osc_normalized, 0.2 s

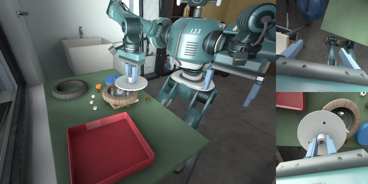R 437 -25 151, 0 -1 -100, 14 -99 1, 25. L 328 320 195, -2 1 -100, -1 -100 -1, 110. Base. Camera 781 415 412, -57 -64 -52, -76 65 3

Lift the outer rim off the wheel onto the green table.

[-0.051, 0.284, -0.150, 0.006, -0.004, -0.057, 0.67, 0.000, 0.000, 0.000, 0.000, 0.000, 0.000, -1.00, 0.000, 0.000, 0.000]
